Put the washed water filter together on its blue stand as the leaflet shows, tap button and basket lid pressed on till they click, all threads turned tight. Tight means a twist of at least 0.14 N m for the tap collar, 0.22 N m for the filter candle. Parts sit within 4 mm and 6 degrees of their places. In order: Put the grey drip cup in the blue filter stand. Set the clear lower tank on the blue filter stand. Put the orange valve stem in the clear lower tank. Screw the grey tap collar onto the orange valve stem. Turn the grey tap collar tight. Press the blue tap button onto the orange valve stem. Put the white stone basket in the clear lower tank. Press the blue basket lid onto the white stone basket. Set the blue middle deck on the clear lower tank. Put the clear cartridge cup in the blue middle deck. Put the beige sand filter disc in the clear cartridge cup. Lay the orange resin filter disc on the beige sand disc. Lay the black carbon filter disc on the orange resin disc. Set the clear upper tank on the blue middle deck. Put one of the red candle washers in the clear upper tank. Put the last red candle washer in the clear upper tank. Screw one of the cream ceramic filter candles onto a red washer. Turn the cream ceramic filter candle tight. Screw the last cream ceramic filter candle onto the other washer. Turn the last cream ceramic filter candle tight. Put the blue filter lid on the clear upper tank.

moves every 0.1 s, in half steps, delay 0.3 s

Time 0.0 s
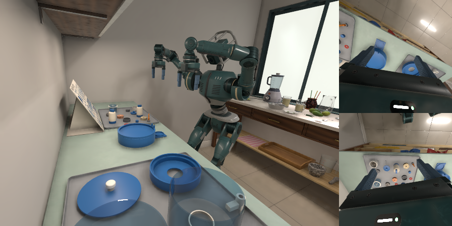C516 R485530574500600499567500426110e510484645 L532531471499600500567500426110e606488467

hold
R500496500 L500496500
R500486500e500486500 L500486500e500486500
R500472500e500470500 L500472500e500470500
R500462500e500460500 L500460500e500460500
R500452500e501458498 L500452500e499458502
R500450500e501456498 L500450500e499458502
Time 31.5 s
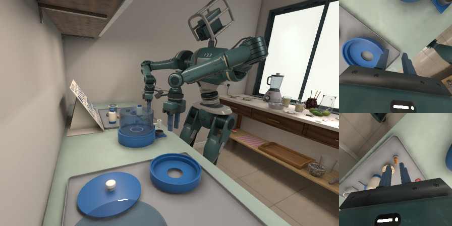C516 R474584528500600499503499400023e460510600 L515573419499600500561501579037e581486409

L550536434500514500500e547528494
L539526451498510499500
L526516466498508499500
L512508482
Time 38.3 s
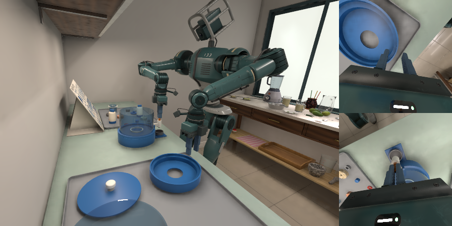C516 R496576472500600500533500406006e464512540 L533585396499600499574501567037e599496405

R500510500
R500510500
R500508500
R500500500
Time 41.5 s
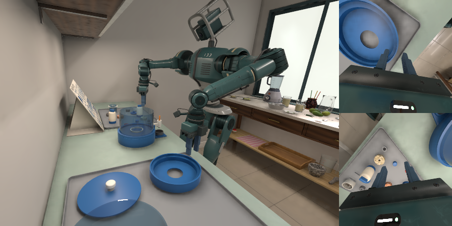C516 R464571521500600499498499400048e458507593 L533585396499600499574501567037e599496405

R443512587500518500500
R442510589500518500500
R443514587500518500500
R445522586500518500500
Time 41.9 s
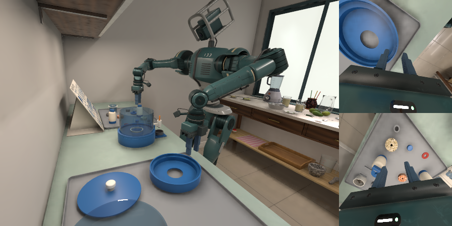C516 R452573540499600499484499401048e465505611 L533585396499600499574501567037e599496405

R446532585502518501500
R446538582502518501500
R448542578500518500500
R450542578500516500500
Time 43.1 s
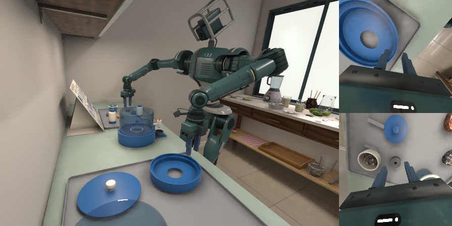C516 R423592585500600500453500412048e476504627 L533585396499600499574501567037e599496405

hold
hold
hold
R500512500499502502500
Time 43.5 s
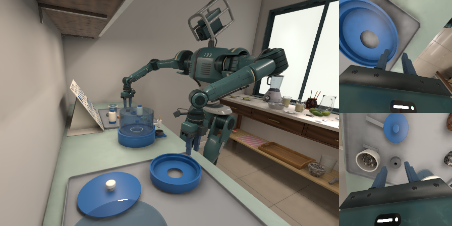C516 R423594585499600500453500412048e475505626 L533585396499600499574501567037e599496405

R500526500e490502490
R500532500498500499500
R499528497
R501524498
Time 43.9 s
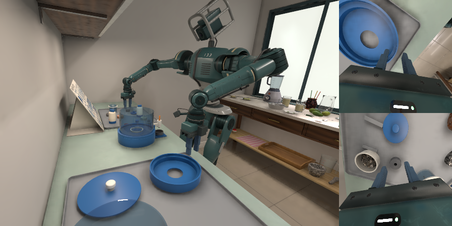C516 R423596585499600500452499412048e475505626 L533585396499600499574501567037e599496405

R500514500
hold
R500502500
R500500500500500500460
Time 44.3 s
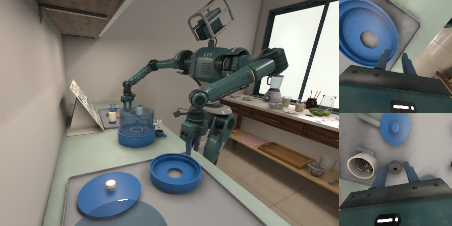C516 R423602584499600499452499412048e473506624 L533585396499600499574501567037e599495405

R500500500500500500460
R500500500500500500460
R500500500500500500466
hold
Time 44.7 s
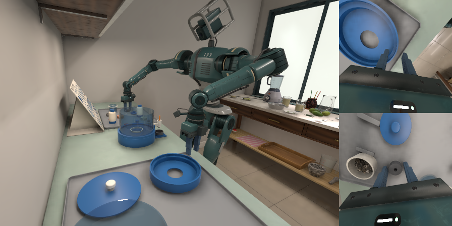C516 R423602585499600499452499412039e473507624 L533585396499600499574501567037e599495405

hold
R501478498
R504456493
R517444473500492500500
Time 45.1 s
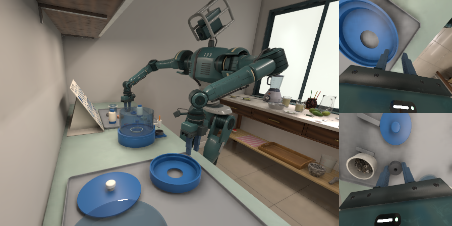C516 R423602585499600499452499412033e473507624 L533585396499600499574501567037e599495405

R533440449503484499500
R541438434503480499500
R547440428500478500500
R551442425500478500500
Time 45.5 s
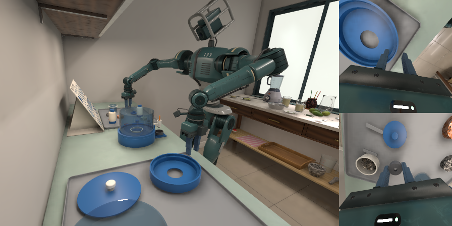C516 R426590578499600499458499409033e475504627 L533585396499600499574501567037e599495405

R550446422501478498500
R553460417501476498500
R556474412499472497500e468500462
R558486411499472497500
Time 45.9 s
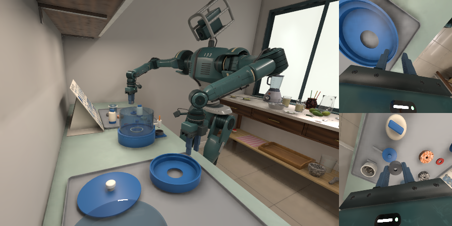C516 R436579564499600500472500404033e475502626 L533585396499600499574501567037e599495405

R557490410500472500500
R558494411500472500500
R559494409498474499500
R559494409498474499500
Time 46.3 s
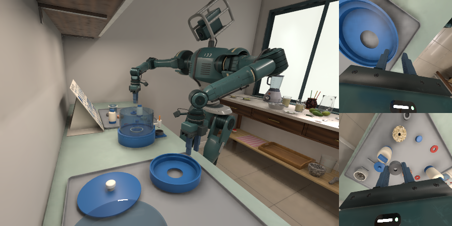C516 R449573545500600500492500400033e468503617 L533585396499600499574501567037e599496405

R557492408498472499500
R557492408500472500500e473506408
R557494410500474500500e480502400
R558494411498474499500
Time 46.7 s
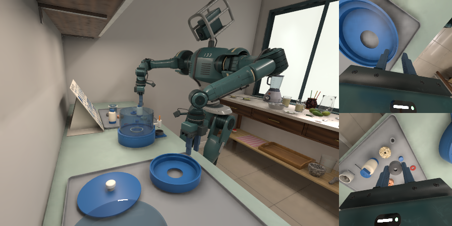C516 R463572522500600500516500401033e459507596 L533585396499600499574501567037e599495405

R559492409498472499500
R557492408498472499500
R557492408500472500500
R558492411500474500500
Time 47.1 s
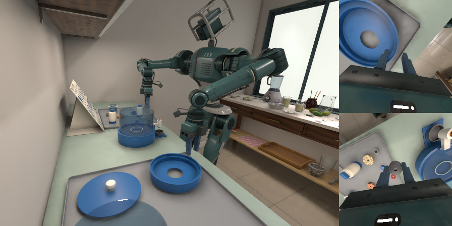C516 R476570502500600500537500407033e456508573 L533585396499600499574501567037e599495405

R556492415498474499500
R547494428498476499500
R537498441498480499500
R524504461498488499500
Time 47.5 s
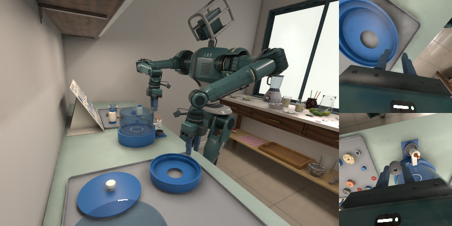C516 R488569484501600500553500415033e458509556 L533585396499600499574501567037e599495405

R514510478
R505514491
R501512498
hold
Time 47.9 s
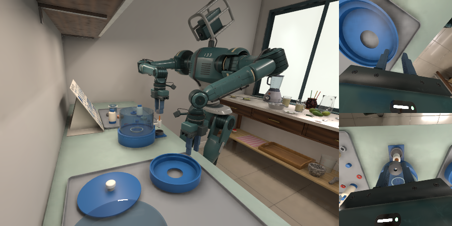C516 R495569472501600500563499422033e463509541 L533585396499600499574501567037e599495405

hold
hold
R500500500
hold
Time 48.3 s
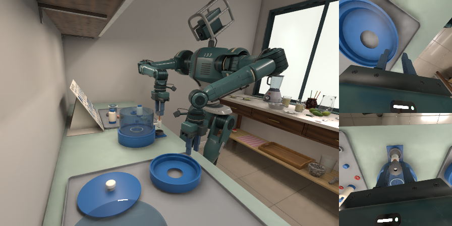C516 R496571472501600499563499422033e464510540 L533585396499600499574501567037e599495405

hold
R502502501
R501506503499498502500
R501508503
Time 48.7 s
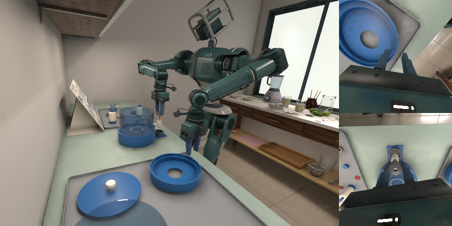C516 R496571472501600499563499422033e464510540 L533585396499600499574501567037e599495405

R499510502
R500510500
R500510500
R500510500
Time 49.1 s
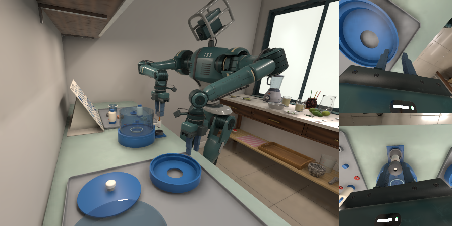C516 R496572472500600499564499423033e464511541 L533585396499600499574501567037e599495405

R500510500
R500510500
R500510500
R500510500
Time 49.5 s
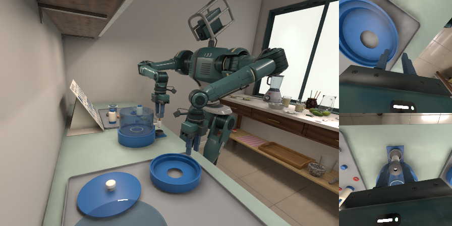C516 R496574472500600499564499423033e464512541 L533585396499600499574501567037e599495405

R500510500
R500510500
R500510500
R500510500
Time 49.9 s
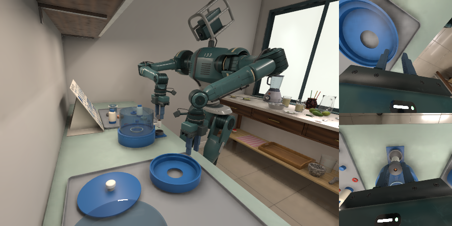C516 R496577472500600499564499423033e464513541 L533585396499600499574501567037e599495405

R500510500
R500510500
R500510500
hold
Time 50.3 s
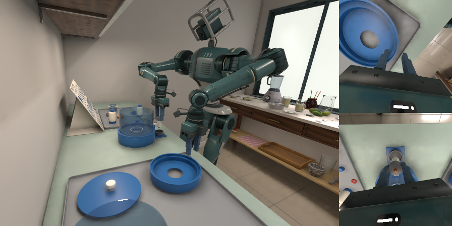C516 R496579472500600499564499423033e464514541 L533585396499600499574501567037e599495405

R500500500
hold
hold
hold
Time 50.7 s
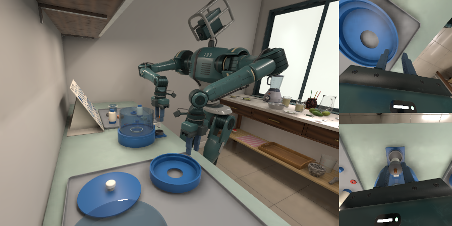C516 R496580472500600499564499423033e465515541 L533585396499600499574501567037e599495405

hold
hold
R500502500
R500504500500508500500
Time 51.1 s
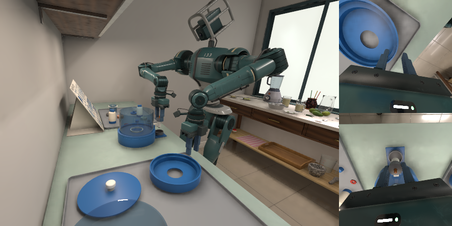C516 R496580472500600499564499423033e465515541 L533585396499600499574501567037e599495405

R499504502500544500500
R499504502500582500500
R499504502500598500500
R499504502500600500500
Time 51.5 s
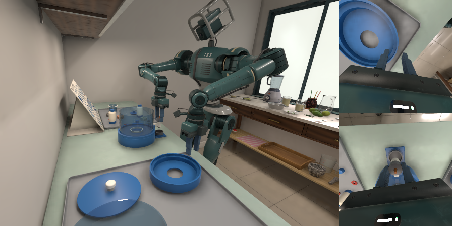C516 R496580472500600499558499419033e465515541 L533585396499600499574501567037e599495405

R499504502501602498500
R499504502501604498500
R499504502502602501500
R499504502502602501500
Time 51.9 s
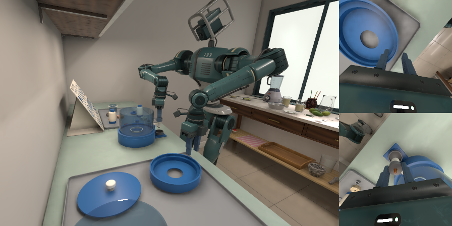C516 R496580472501600499479499402033e465518542 L533585396499600499574501567037e599495405

R501504503501602498500
R501504503501604498500
R501504503503604499500
R502504501503602499500
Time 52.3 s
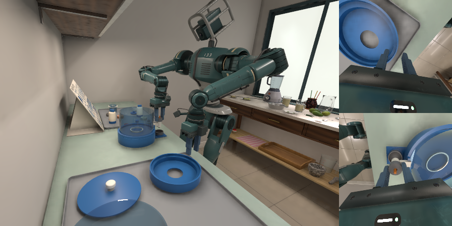C516 R496580472500600499422499437033e466521542 L533585396499600499574501567037e599495405

R502504501500602500500
R502504501500602500500
R502504501501602498500
R502504501501598498500
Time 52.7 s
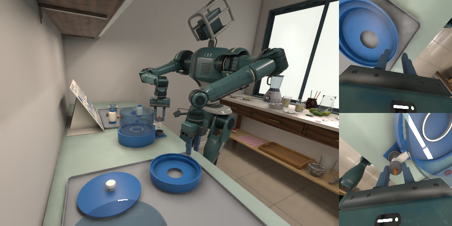C516 R496580473500600499402500520033e467525543 L533585396499600499574501567037e599495405

R502504501500574500500
R502504501500548500500
R502504501501536498500
R502504501501534498500
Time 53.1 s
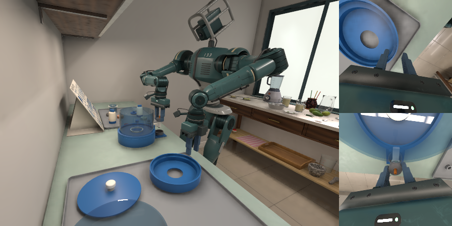C516 R496580473500600499433501574033e468529543 L533585396499600499574501567037e599495405

R502504501500534500500
R502504501500540500500
R500504500501564498500
R500504500501588498500e515530502
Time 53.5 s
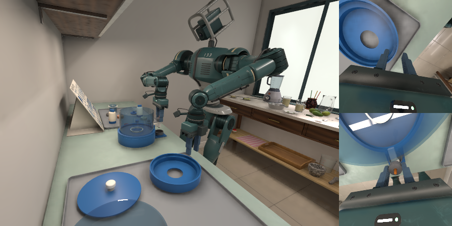C516 R496580473500600499456501590033e469530543 L533585396499600499574501567037e599495405

R500502500500600500500
R501502498500602500500
R501500498500602500500
R500500500500594500500
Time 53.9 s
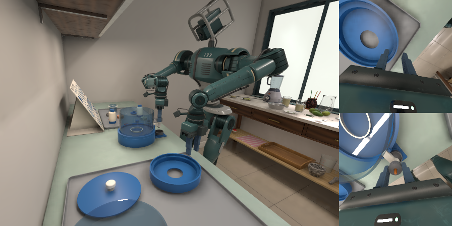C516 R496580473500600499509501600033e471534544 L533585396499600499574501567037e599496405

R500500500500558500500
R500500500500520500500
hold
hold
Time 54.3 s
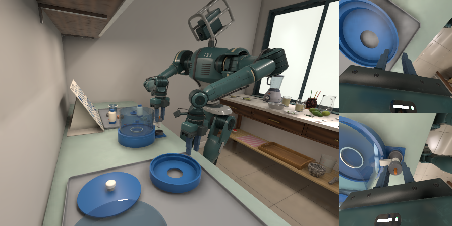C516 R496580472500600499572501570033e475540544 L533585396499600499574501567037e599496405

R500500500500488500510
R500500500500470500509
R500500500500438500500
R500500500500406500500
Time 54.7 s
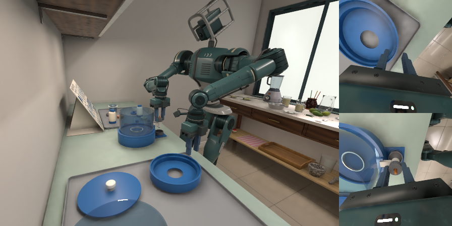C516 R496580472500600499572501569036e475540544 L533585396499600499574501567037e599496405

R500500500500394500500
R500500500500392500500
R500500500500392500500
R500500500500390500500
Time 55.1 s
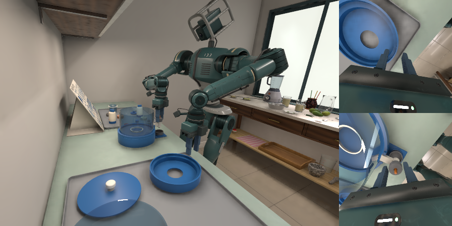C516 R496580472500600499527501596042e473537543 L533585396499600499574501567037e599496405

R500498500500390500500
R500498500500392500500
R499500502498392499500
R499500502498392499500
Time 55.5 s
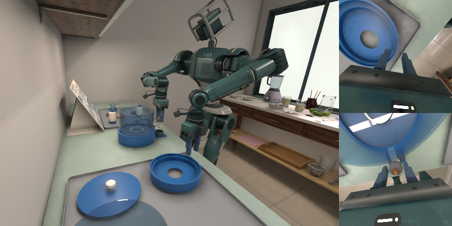C516 R496580472500600499446501584042e470531543 L533585396499600499574501567037e599496405

R500500500500392500500
R501500498500392500500
R501500498500390500500
R499500502500390500500
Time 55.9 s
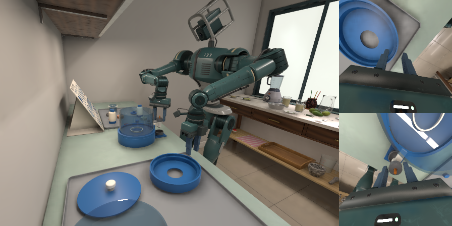C516 R496580473500600499402500517042e467526543 L533585396499600499574501567037e599496405

R500500500500392500500
R500500500500392500500
R500500500500392500500
R500500500500392500500
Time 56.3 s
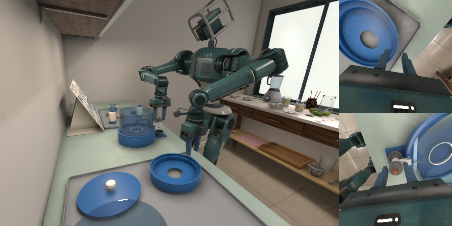C516 R496580473500600499428500430042e466520542 L533585396499600499574501567037e599496405

R500500500500390500500
R500500500500390500500
R500500500500392500500
R500498500500400500500
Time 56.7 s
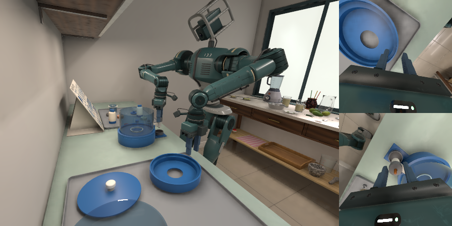C516 R496580472500600499504499400042e465516541 L533585396499600499574501567037e599496405

R500500500501438498500
R500500500501478498500
hold
R500500500499502502460
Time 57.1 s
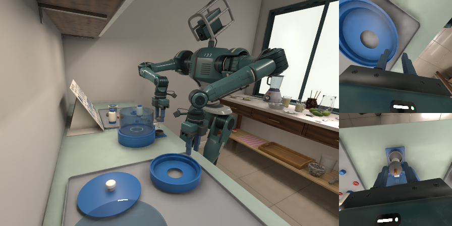C516 R496580473500600499564499423042e465514540 L533585396499600499574501567037e599496405

R498500499499502502460
R498500499500500500462
hold
R500500500500508500500
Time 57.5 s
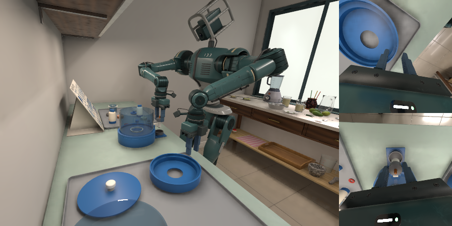C516 R496580473500600499567499426034e465514540 L533585396499600499574501567037e599496405

R500500500500546500500
R500500500500588500500
R500500500500606500500
R500500500500608500500
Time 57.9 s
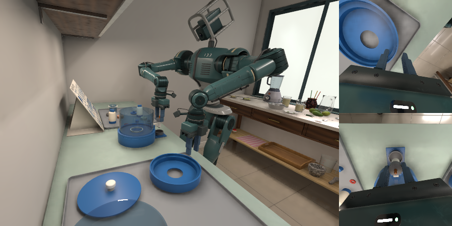C516 R496580472500600499561499421033e465514540 L533585396499600499574501567037e599496405

R500500500500610500500
R500500500500610500500e504522505
R502500501500608500500
R502500501500608500500
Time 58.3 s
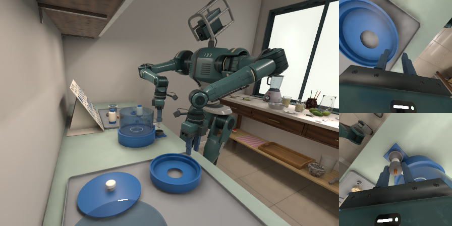C516 R496580472500600499486499401033e465517541 L533585396499600499574501567037e599496405

R500500500500610500500
R500500500500610500500
R500500500500608500500
R500500500500608500500
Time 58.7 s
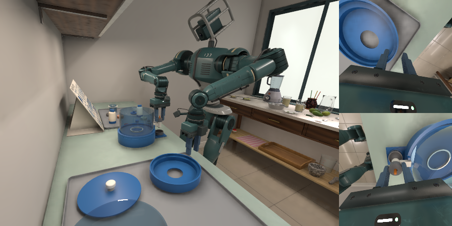C516 R496580472500600499417500444033e466521542 L533585396499600499574501567037e599496405

R502500501500608500500
R502500501500610500500
R501500498501608498500
R501500498500608500500
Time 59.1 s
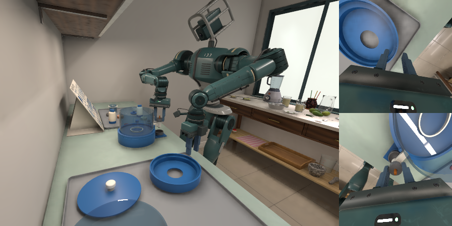C516 R496580472500600499403500524033e467525542 L533585396499600499574501567037e599496405

R500500500500610500500
R500500500500610500500
R500500500500608500500
R500498500500608500500e519532503
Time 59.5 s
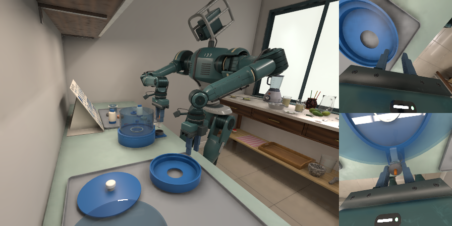C516 R496581472500600499462501593033e470531543 L533585396499600499574501567037e599496405

R500498500500610500500
R500500500500602500500
R500500500500562500500
R500498500500522500500
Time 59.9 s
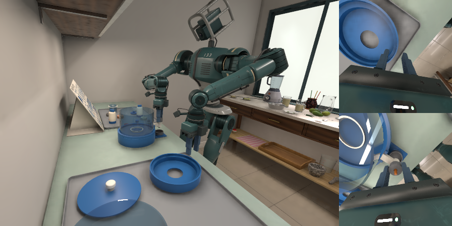C516 R496580472500600499534501594033e472536544 L533585396499600499574501567037e599495405

hold
hold
R500500500500486500510
R500500500500470500509
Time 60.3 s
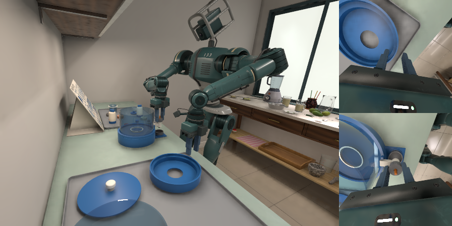C516 R496581472500600499567500574033e475540544 L533585396499600499574501567037e599495405

R500500500500438500500
R500500500500406500500
R500500500500394500500
R500500500500392500500
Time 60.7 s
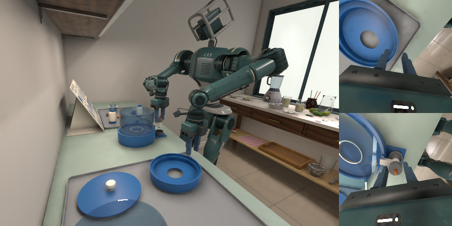C516 R496581472500600499553501585042e474539544 L533585396499600499574501567037e599495405

R500500500500392500500
R500500500498392499500
R500498500498390499500
R500498500500392500500
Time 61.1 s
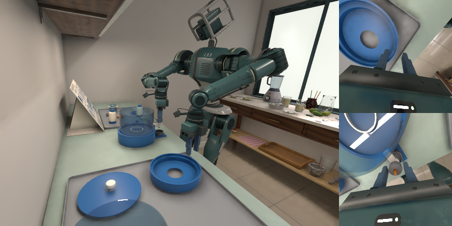C516 R496581472500600499475501597042e471533543 L533585396499600499574501567037e599495405

R500500500500392500500
R500500500500392500500
R499500502500392500500
R500500500500390500500
